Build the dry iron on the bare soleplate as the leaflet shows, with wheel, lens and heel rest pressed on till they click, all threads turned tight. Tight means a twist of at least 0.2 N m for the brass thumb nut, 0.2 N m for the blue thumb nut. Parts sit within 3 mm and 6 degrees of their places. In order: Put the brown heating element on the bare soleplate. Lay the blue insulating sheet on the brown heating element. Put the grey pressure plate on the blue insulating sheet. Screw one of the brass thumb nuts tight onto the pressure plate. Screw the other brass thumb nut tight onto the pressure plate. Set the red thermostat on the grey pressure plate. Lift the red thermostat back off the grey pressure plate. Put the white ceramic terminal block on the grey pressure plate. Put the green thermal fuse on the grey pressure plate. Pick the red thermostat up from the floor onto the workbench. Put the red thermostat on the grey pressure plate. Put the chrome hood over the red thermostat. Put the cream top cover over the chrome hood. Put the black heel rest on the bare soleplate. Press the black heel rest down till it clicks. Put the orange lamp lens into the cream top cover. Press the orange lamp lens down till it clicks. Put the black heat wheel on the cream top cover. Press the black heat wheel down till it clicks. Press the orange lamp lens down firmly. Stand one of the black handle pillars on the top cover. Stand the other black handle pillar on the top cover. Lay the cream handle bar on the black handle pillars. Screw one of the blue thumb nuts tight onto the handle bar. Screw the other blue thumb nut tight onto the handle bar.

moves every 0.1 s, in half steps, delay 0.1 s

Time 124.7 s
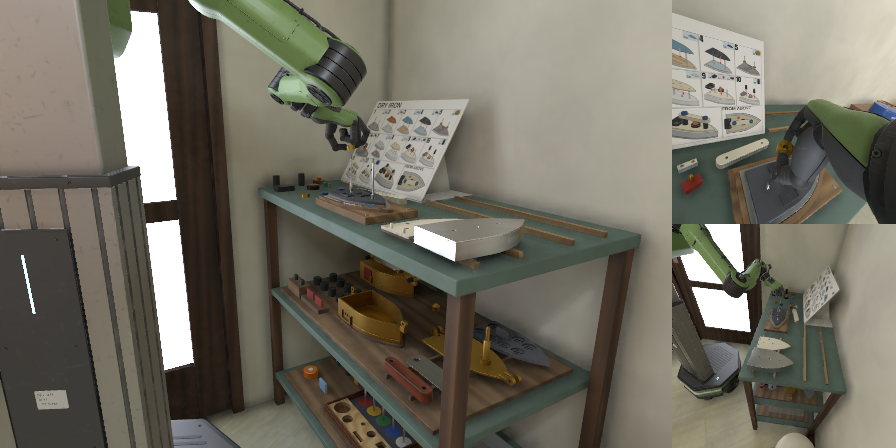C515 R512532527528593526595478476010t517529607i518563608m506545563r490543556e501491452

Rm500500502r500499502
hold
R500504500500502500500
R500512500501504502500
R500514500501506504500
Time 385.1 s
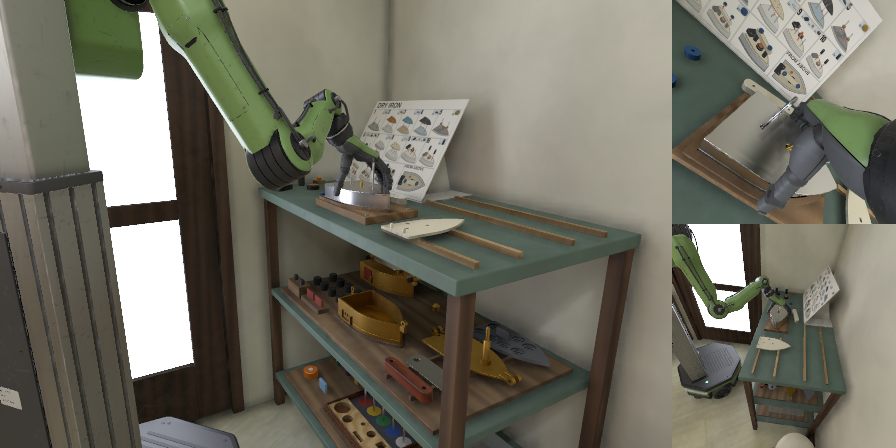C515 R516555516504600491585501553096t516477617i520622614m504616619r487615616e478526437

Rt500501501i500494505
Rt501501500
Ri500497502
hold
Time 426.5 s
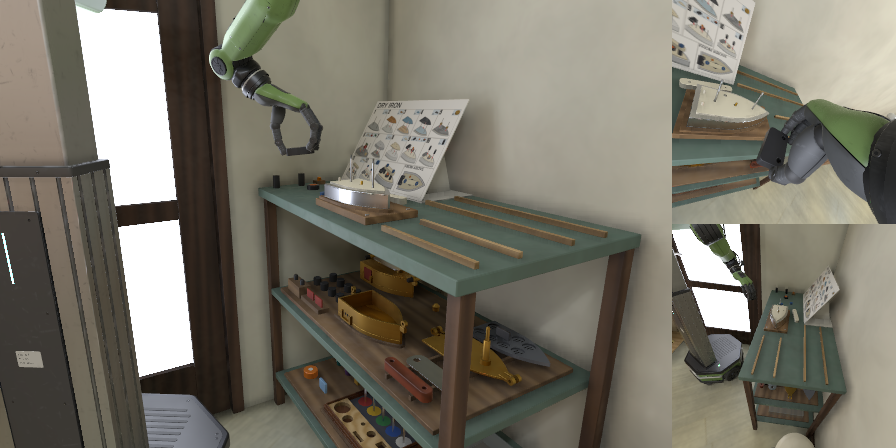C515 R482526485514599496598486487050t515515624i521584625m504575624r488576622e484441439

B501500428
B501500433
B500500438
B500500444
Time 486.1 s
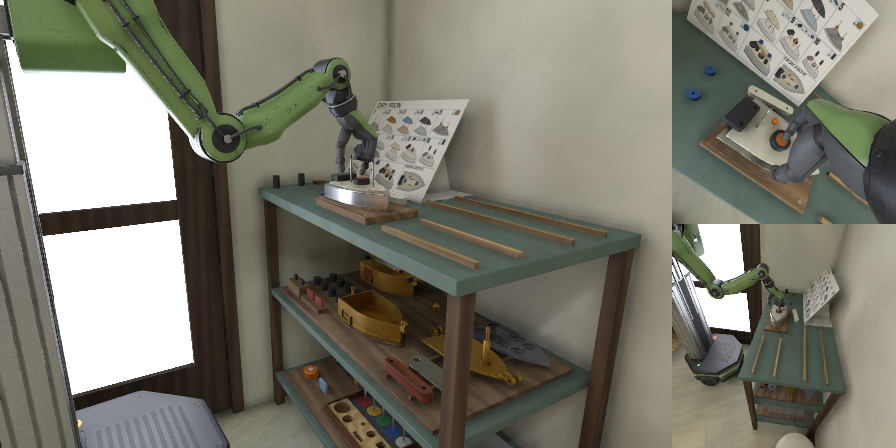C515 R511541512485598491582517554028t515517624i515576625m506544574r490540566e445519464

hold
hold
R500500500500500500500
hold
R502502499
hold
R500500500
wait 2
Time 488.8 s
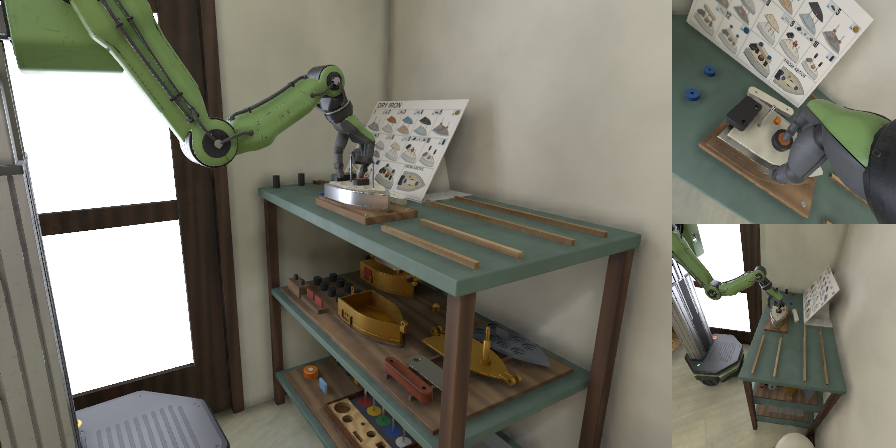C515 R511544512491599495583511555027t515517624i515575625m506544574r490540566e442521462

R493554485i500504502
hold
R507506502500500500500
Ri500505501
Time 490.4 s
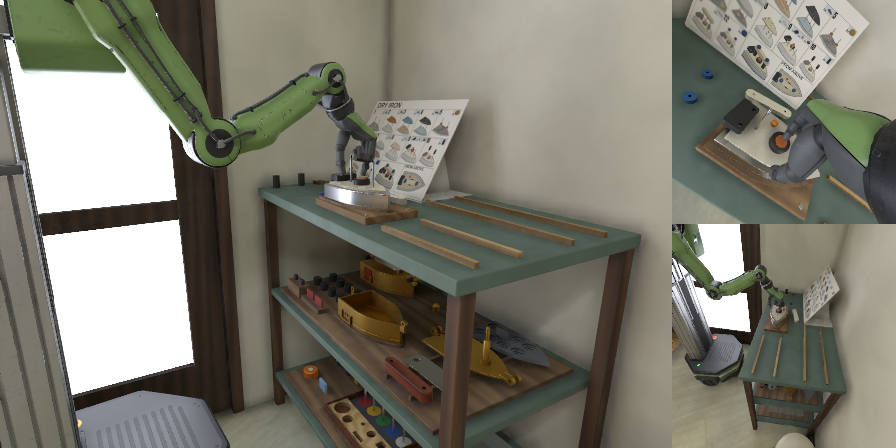C515 R512541512491599495583510555028t515517624i515577626m506544574r490540566e442521462

R495480497
R487474492
R481470487
R479464486
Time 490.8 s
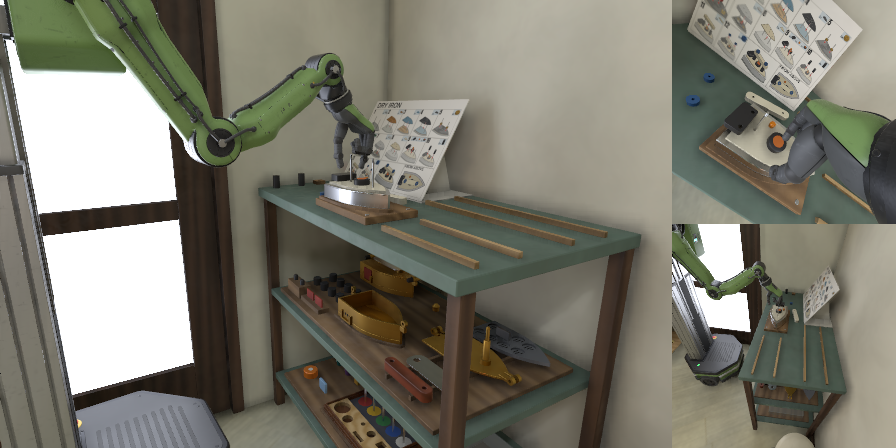C515 R509536511491599495583510555028t515517624i515577626m506544574r490540566e442521462

R484460490
R492458496
R500468500
R500484500
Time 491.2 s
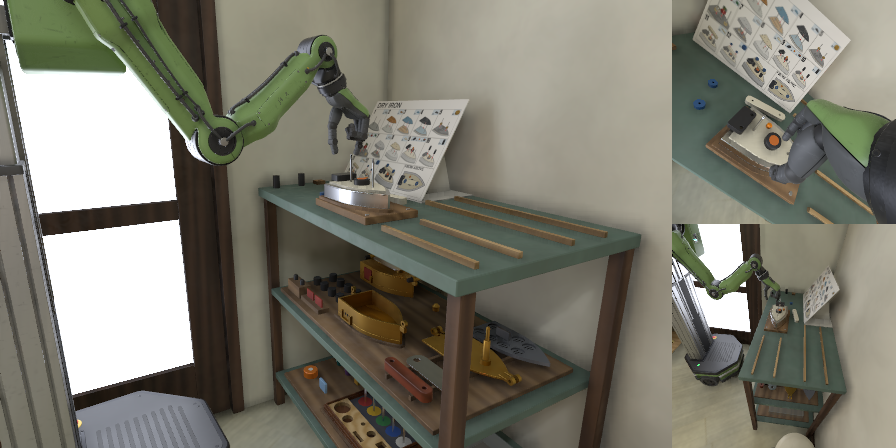C515 R507528510491599495583510555028t515517624i515577626m506544574r490540566e444519463

hold
R500500500
hold
R509518514499498503500
R521542533496494508500
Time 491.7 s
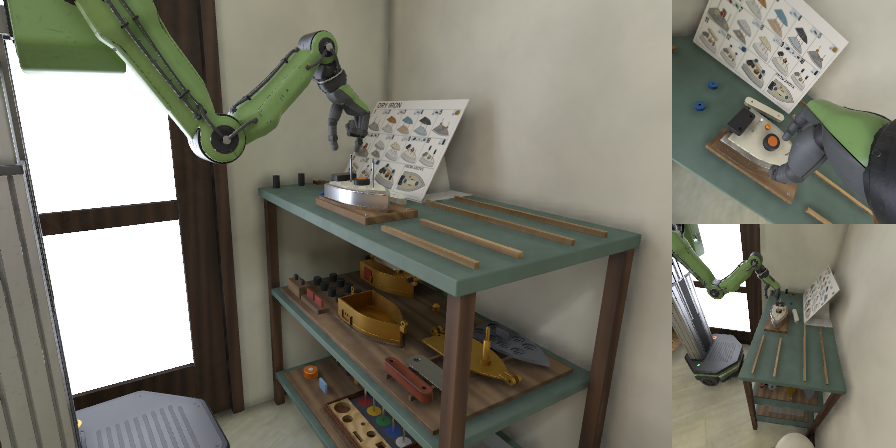C515 R508528510491599495583510555028t515517624i515577626m506544574r490540566e445519464

R528554543496492508500
R528552542497494505500
R522544535499494503500
R515534527499494503500
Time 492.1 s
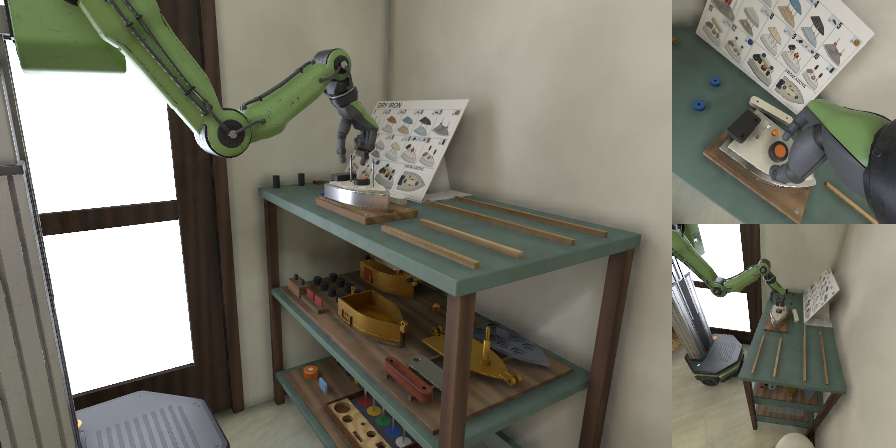C515 R513538518486599492579516558028t515517624i515577626m506544574r490540566e447516469

R510522518
hold
hold
R500498500500500500500
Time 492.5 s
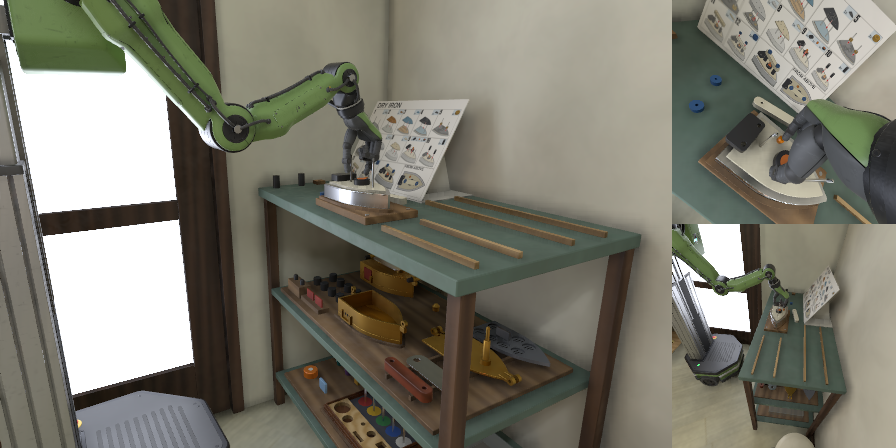C515 R515542521485598491578517560028t515517624i515577626m506544574r490540566e448514470

hold
R500500500
hold
R497502499
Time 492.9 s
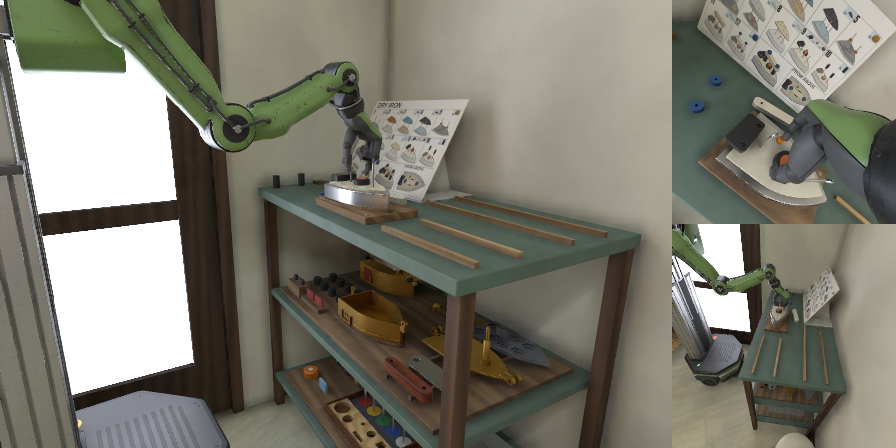C515 R515542521485598491578517560028t515517624i515577626m506544574r490540566e448514470

R497504499
R498506501
R498510501
R497514499
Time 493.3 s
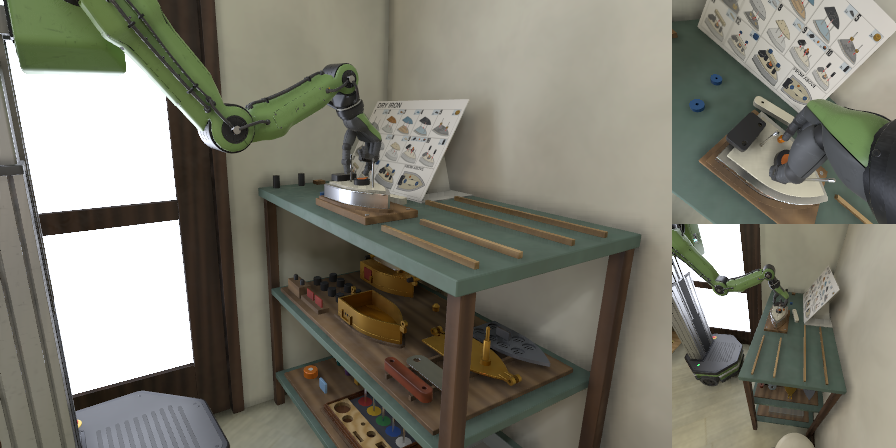C515 R514543521485598491578517560028t515517624i515577626m506544574r490540566e448515470

R497516497
R494522494
R493526492
R491532492
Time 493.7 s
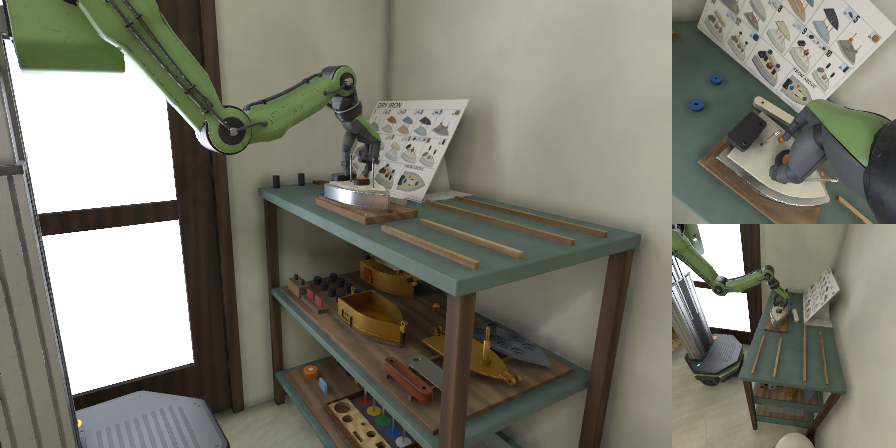C515 R514544521488599492578515560028t515517624i515577625m506544574r490540566e446516469

R491538492
R491544490
R490546488
hold
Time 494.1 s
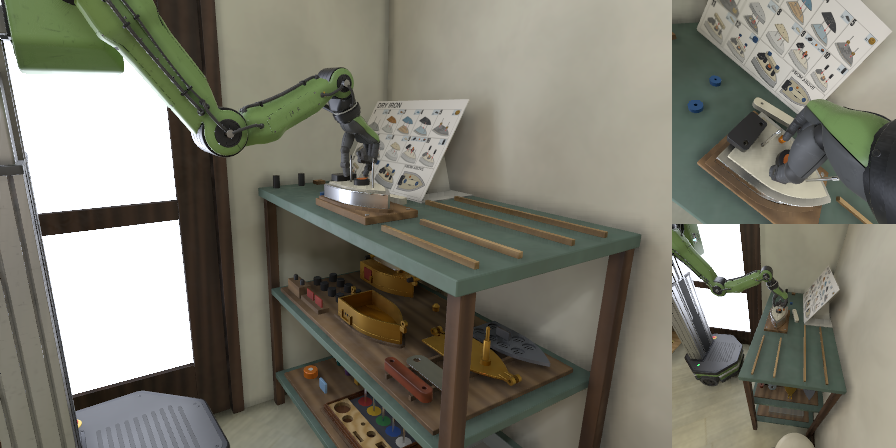C515 R514544521490599494579512560028t515517624i515577625m506544574r490540566e445517468

hold
R493546490
R493550490i501499502
R493554490
hold
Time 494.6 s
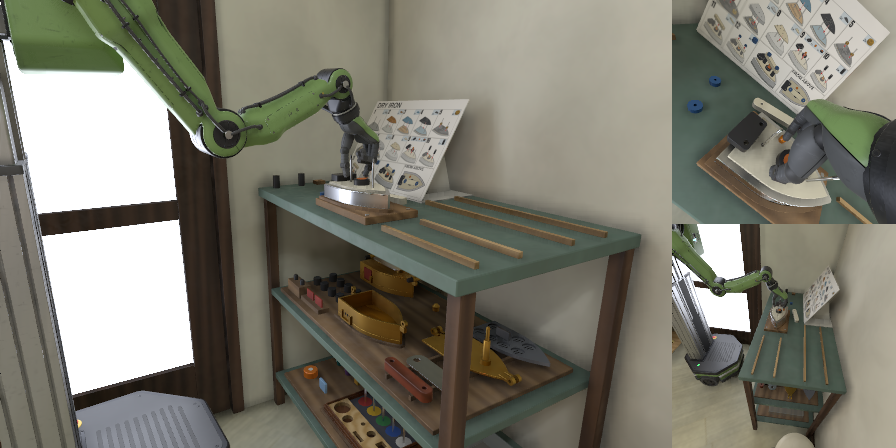C515 R514544521491599495579510560028t515517624i515576625m506544574r490540566e445517468

hold
R493544490i501502502
R495534491
R498524494
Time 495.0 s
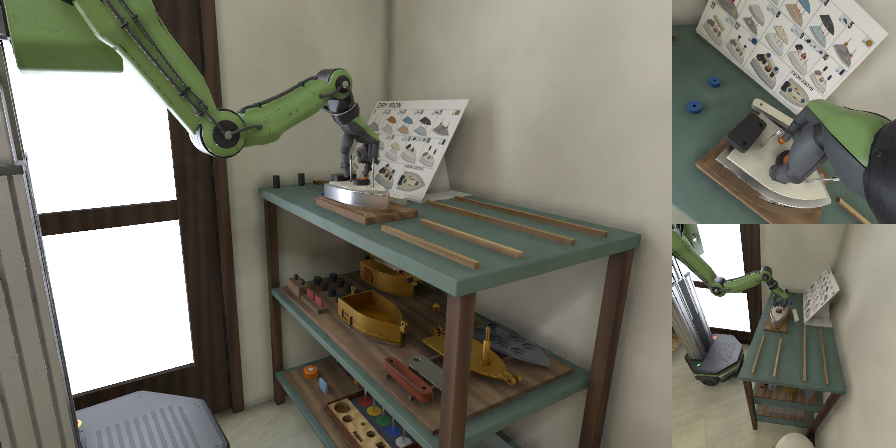C515 R514544521491599495579511560028t515517624i515576626m506544574r490540566e445517468

R499514496i501502501
R501506497
R502500499i501502500
R502496499
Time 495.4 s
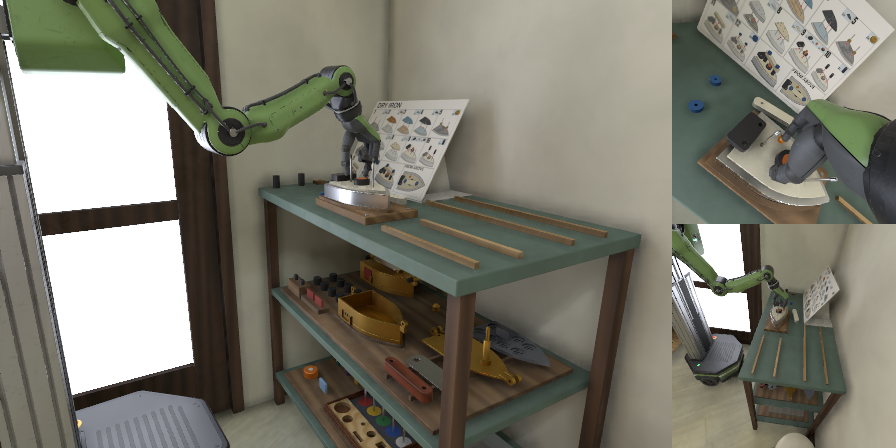C515 R514543521487599492578515560028t515517624i516576627m506544574r490540566e447515469

R500492500i500502499
R500490500
R500490500i499499499
R500488500
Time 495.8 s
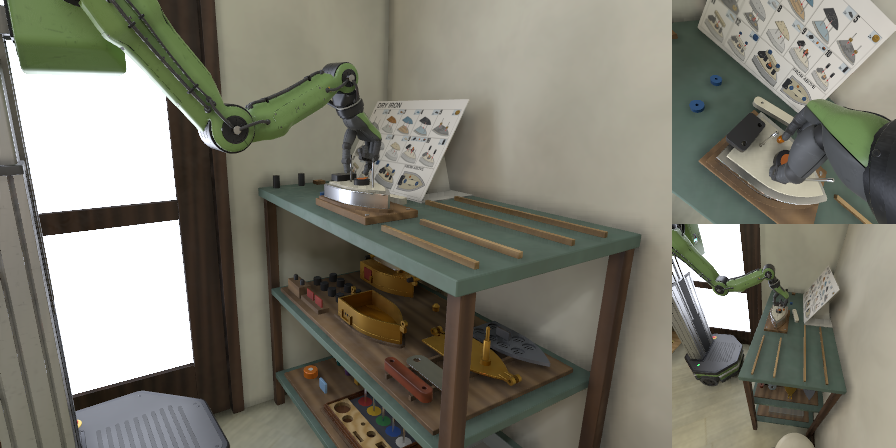C515 R514542521485598491578517560029t515517624i516578626m506544574r490540566e448515470

R499484498
R494478495
R489472491
R484466488
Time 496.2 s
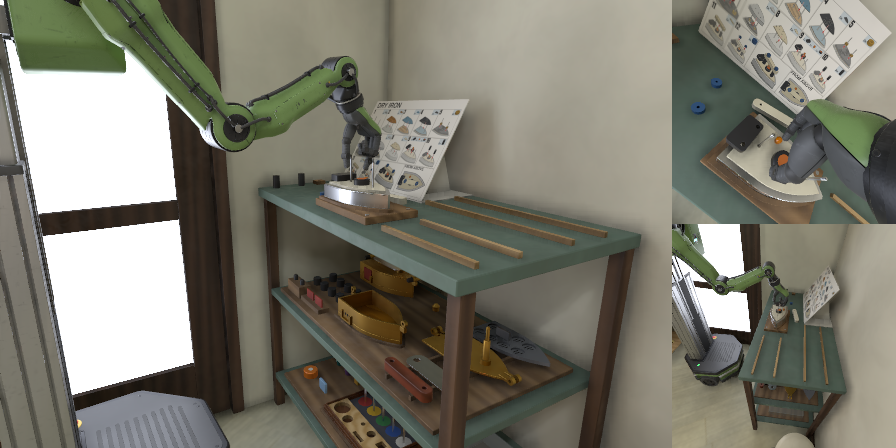C515 R514538520485598491578517560028t515517624i515577625m506544574r490540566e448514470

R483464486
R489460493
R497460497
R500474500
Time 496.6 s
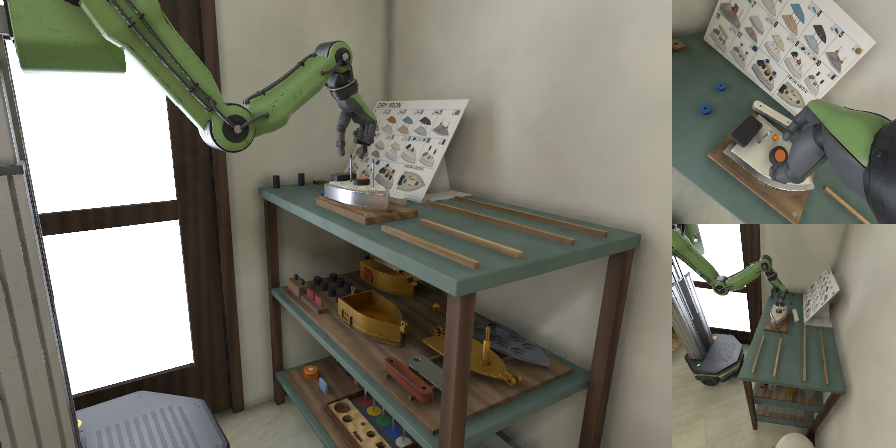C515 R511530518485599491578517560028t515517624i515577625m506544574r490540566e449513471

R500492500
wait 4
R501500502
hold
hold
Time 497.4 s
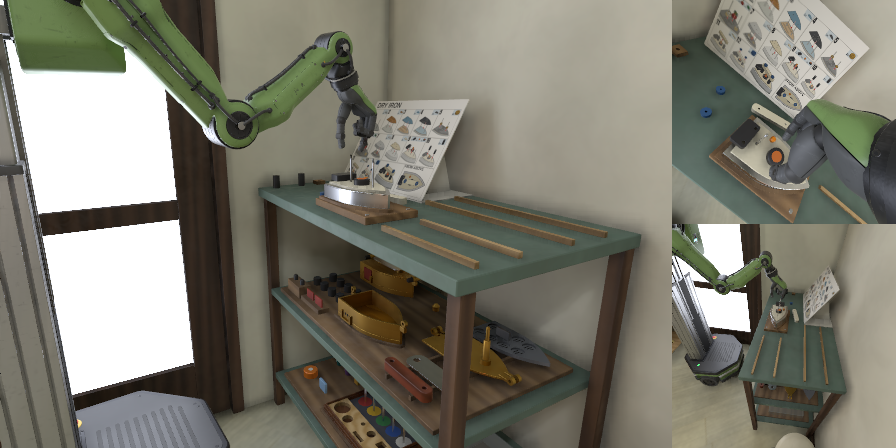C515 R511527518485598491578517560028t515517624i515577625m506544574r490540566e450513471

hold
R500466500511514496500t500504500i500495500
R499436498521528493500
R499434496523528493500t500504500i500495500
R497452497517520495500t500503500i500496500
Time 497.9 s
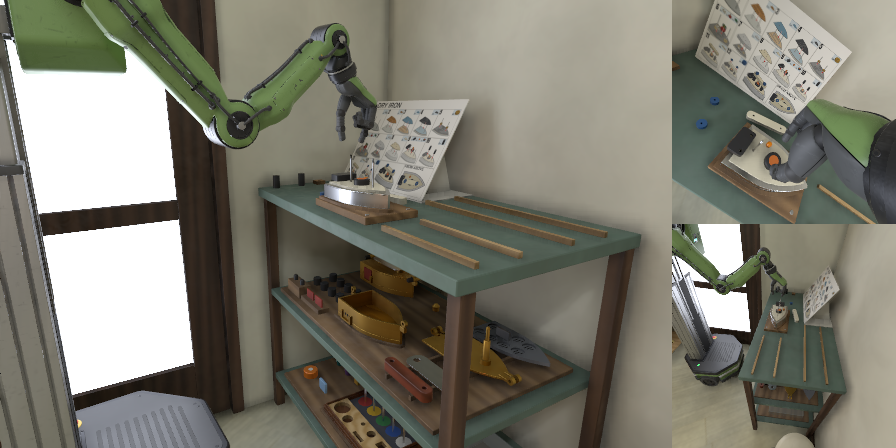C515 R511519519488599502585509551023t515520624i515573625m506544574r490540566e450513471

R499474498510512499500t500503500
R500492500t500505500i501493499
R501500502500500500500t501521495i503478494m500500498r500500498
Rt500504499i500495499m499500500r501500500
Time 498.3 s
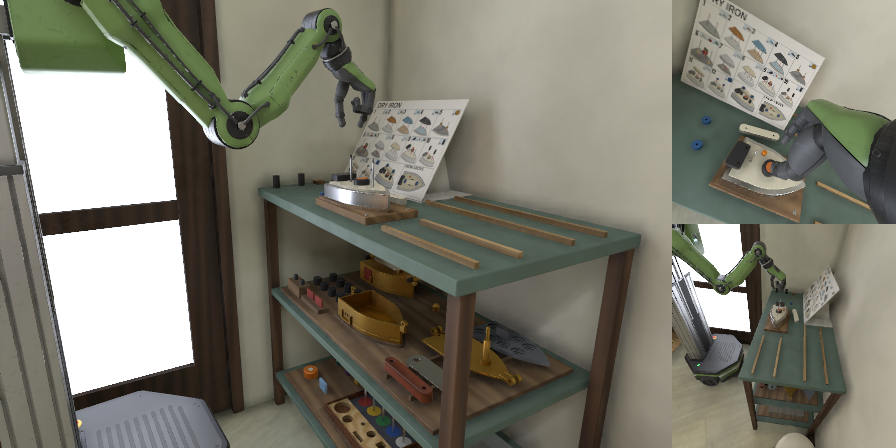C515 R511514518490599509589505545015t516525624i516567625m507544574r490540566e450513470

Rt499496501i498507501m500500501r500500501 B500500501
Rt499489503i498514503 B500500507
R500500500 B500500519
B500500533
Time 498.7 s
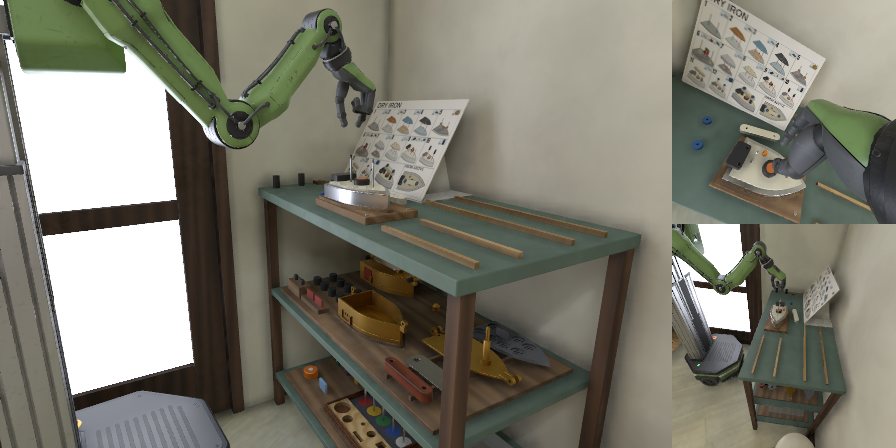C515 R511514519490599509589505546014t515526624i515567625m506544574r490540566e450513471

R499500503 B500500545
B500500556
R499500503 B500500565
B500500571
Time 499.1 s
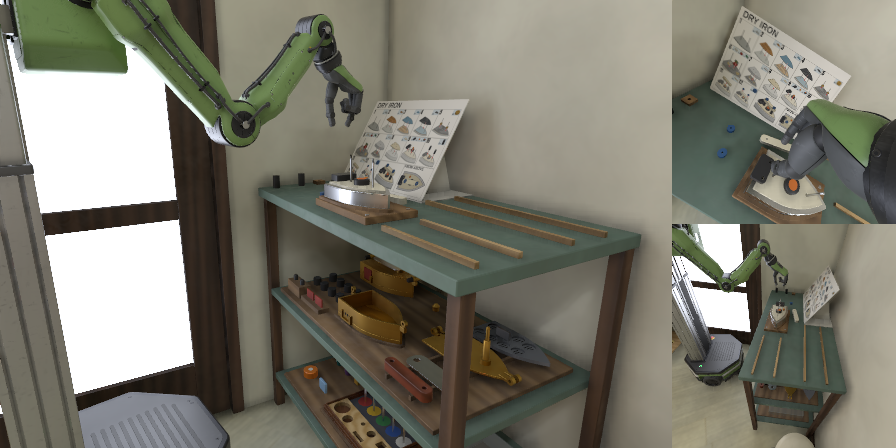C515 R501514540488599508581505559018t515524625i515569625m507544574r490540566e447513485

B500500575
B500500576
B500500575
B500500572
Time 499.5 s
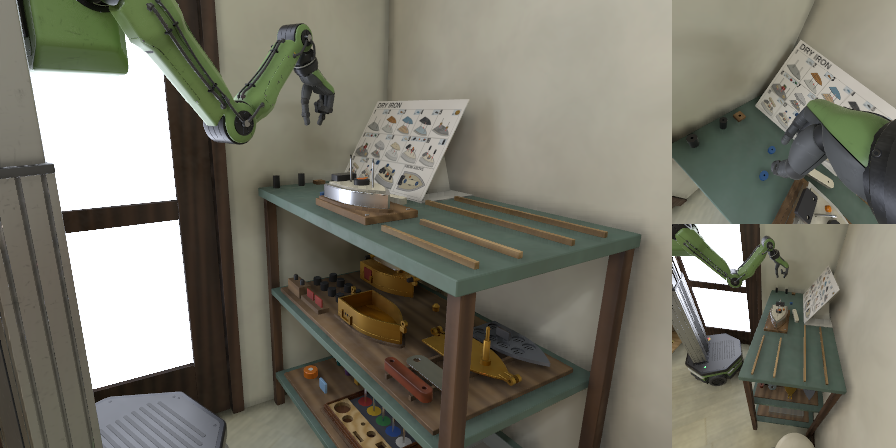C515 R480514568487599505566505575018t515524625i515569625m507544574r490540566e440513502

B500500566
B500500558
B500500547
B500500535
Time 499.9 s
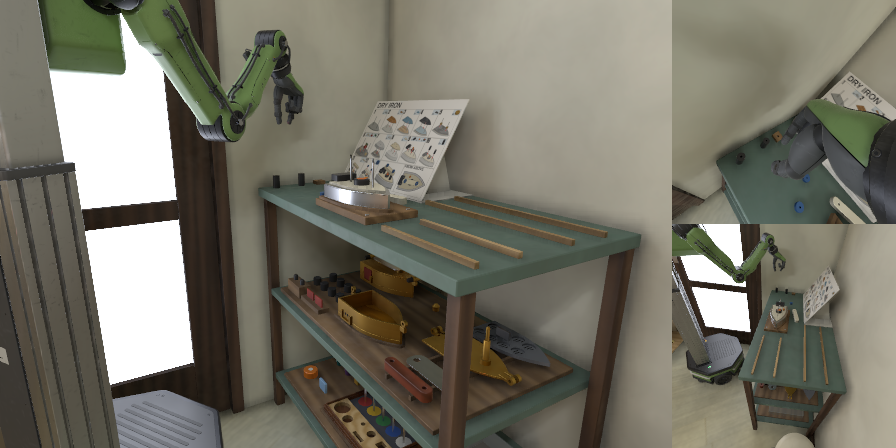C515 R461514586486599502552505585018t515524625i515569625m507544574r490540566e434513512

B500500522
R501500497
hold
hold
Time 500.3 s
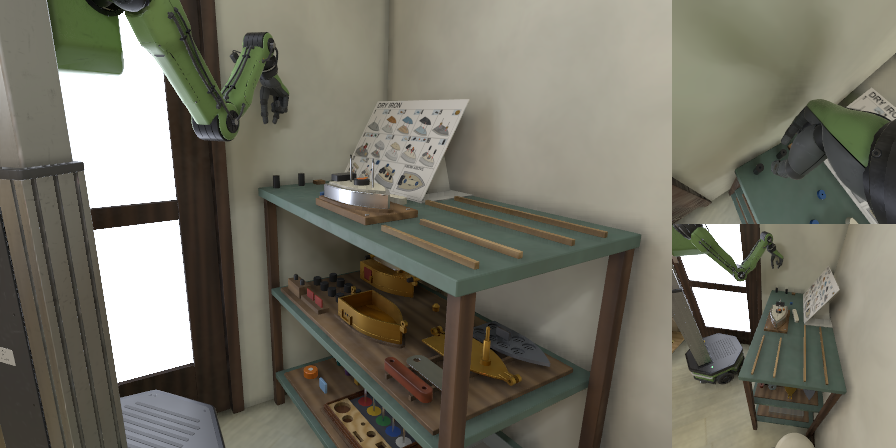C515 R452514592486599501546505589018t515524625i515569625m507544574r490540566e430513517

hold
hold
R499540498505506503500
R501580496512514505500
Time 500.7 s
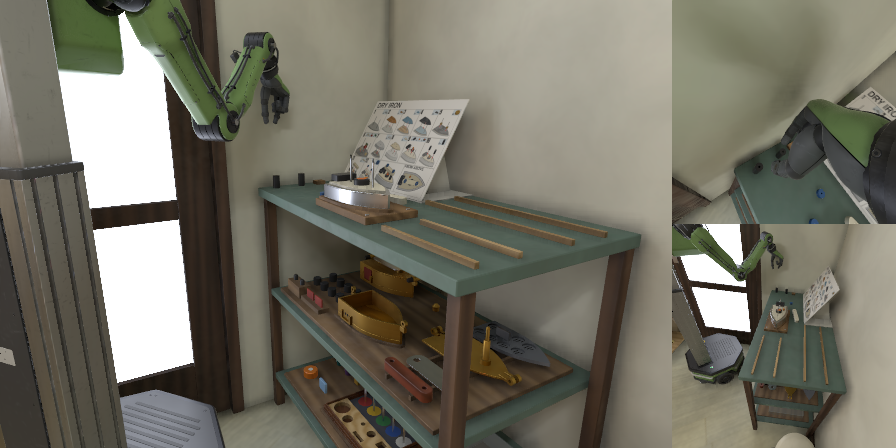C515 R452515592486599502546504589018t515524625i515569625m507544574r490540566e430515515

R501598491514516506500
R501594491514516506500
R499590492512514505500
R498582492512512505500
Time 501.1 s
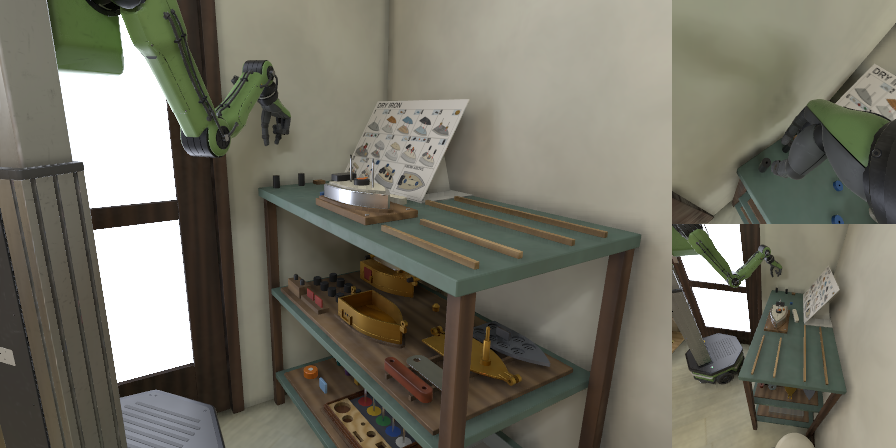C515 R452535591483598513556499583018t515524625i515569625m507544574r490540566e425524501

R499566492509510503500
R499548492508508504500
R501526496
hold
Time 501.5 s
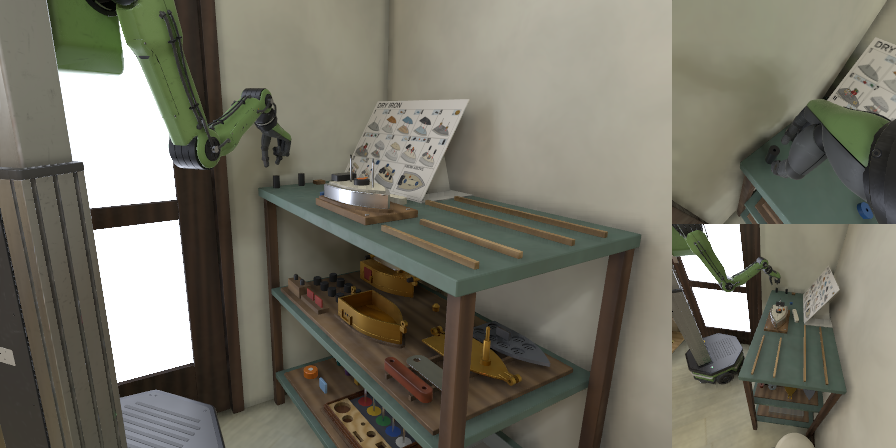C515 R452548589481596521562495579018t515524625i515569625m507544574r490540566e423527494

R500500500
hold
R501502502
R505510517
R510520531502500499500
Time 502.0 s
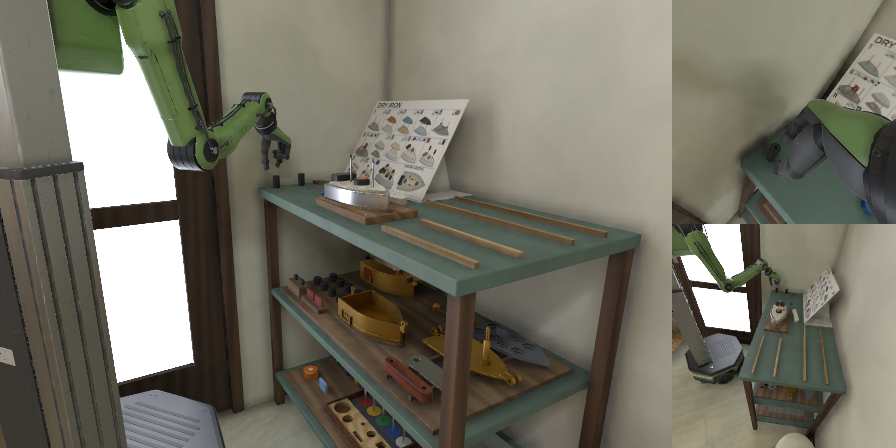C515 R452548590481596521562495579018t515524625i515569625m507544574r490540566e423527495

R510524531
R507522521
R503520510
R501522502
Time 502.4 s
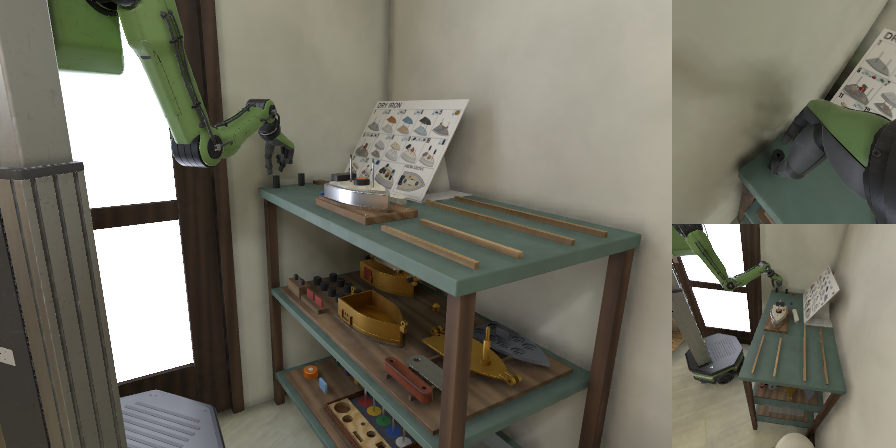C515 R454553595481596521562495579018t515524625i515569625m507544574r490540566e424526498

R500520500
R500516500
R502512499
R502508499
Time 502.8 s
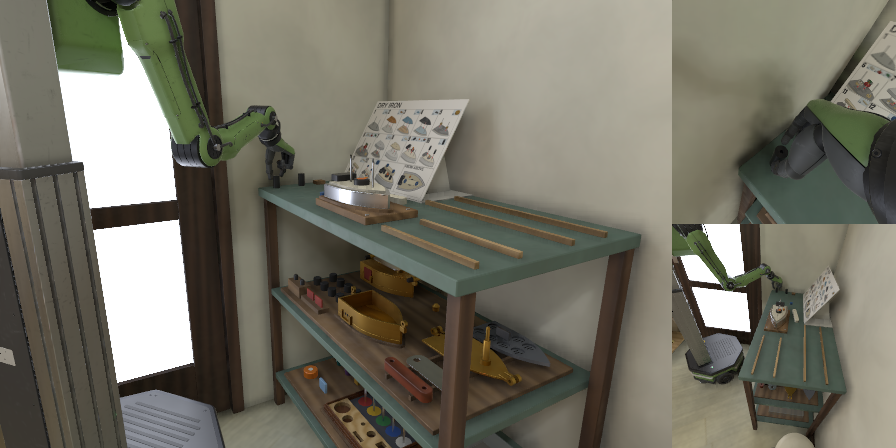C515 R454557596482596521562494579018t515524625i515569625m507544574r490540566e424526497

R500504500
hold
hold
Rt500507500i500496500
hold
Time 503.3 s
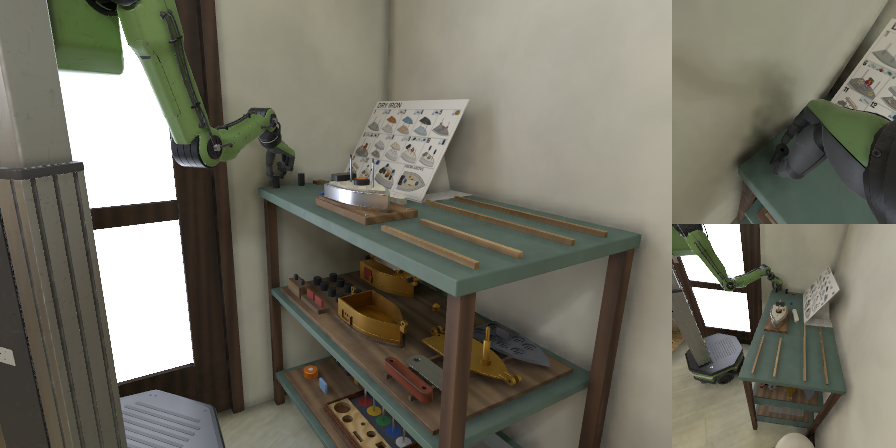C515 R454558596482596521562494579018t515524625i515569625m507544574r490540566e424526497

Rt500506500i500496500
Rt500505500i500496500
Rt500505500i500496500
Rt500505500i500496500
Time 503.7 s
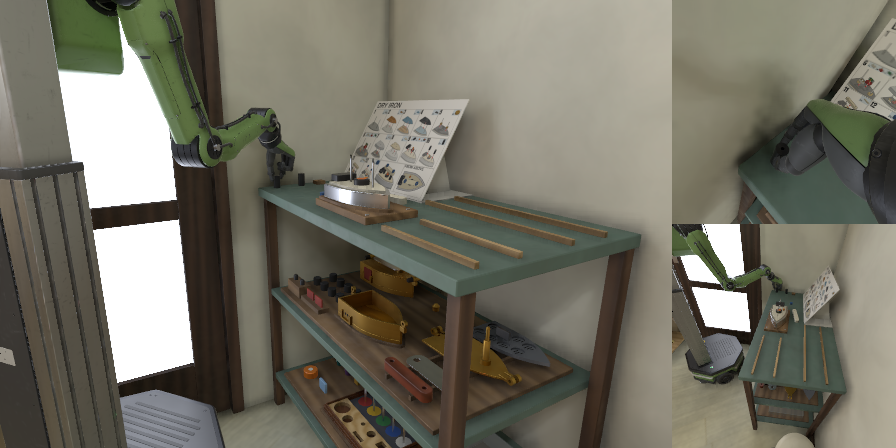C515 R454558595482596521562494579008t515531625i515565625m507544574r490540566e424526497

Rt500504499i500497499m500500499r500500499
Rt501507497i501492497m500500497r500500497
Rt501511496i502489496
Rm500500497r500500497
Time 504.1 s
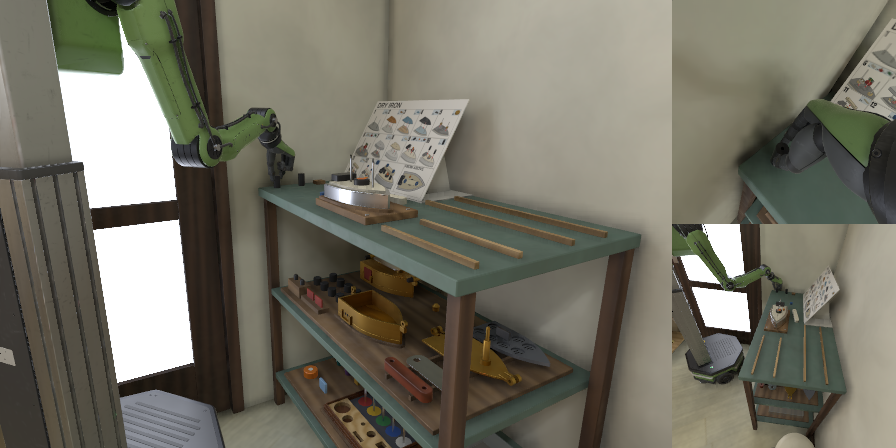C515 R454558595482596521562494579006t515532625i515564625m507544573r490540564e424526497

Rt501512496m500500497r500500497
Rm500500497
Rm500500497r500500497
hold
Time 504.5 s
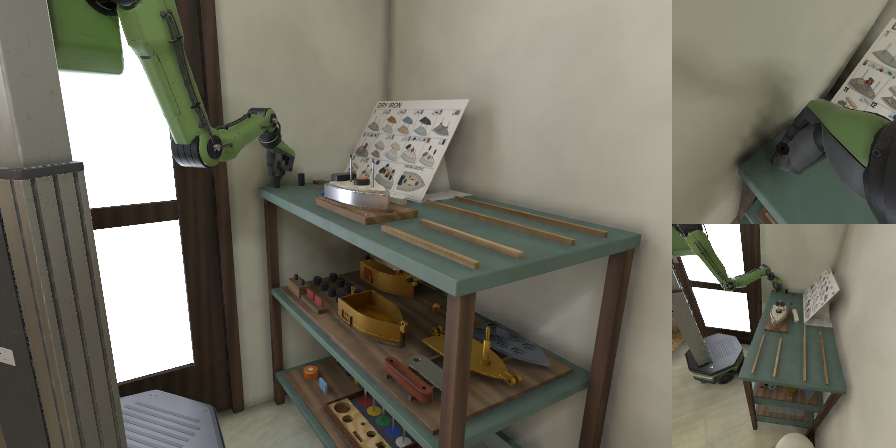C515 R454558595482596521562494579006t515533624i516564625m507544569r490540561e424526497

Rt501510497i501489497m500500497r500501497
hold
R500498500m500500497r500501498
R500492500
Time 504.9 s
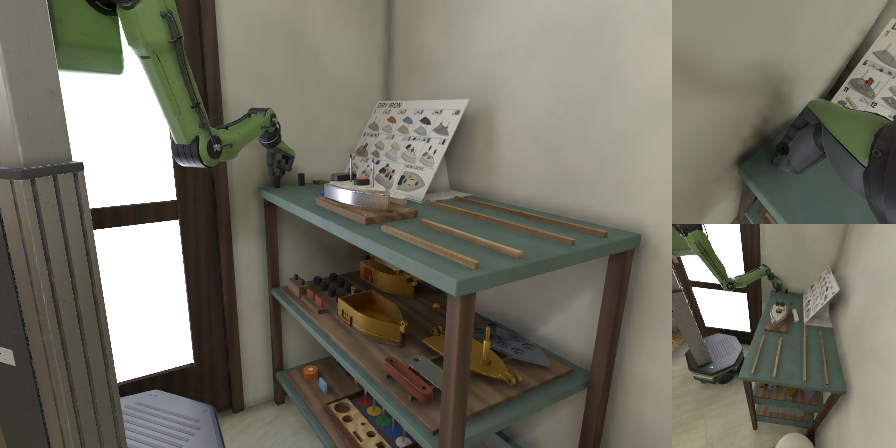C515 R454558595482596521562494579006t515533624i515564625m507544566r490541558e424526497

R500486500m500501497r500501498
R500482500
R500478500
R500472500
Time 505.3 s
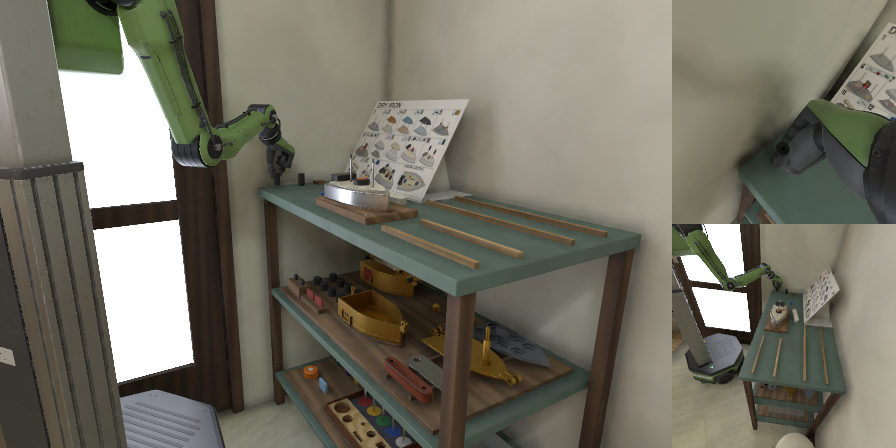C515 R454554595482596521562494579006t515533624i515564625m507545563r490542556e424526497

R500466500
R500470500
hold
hold
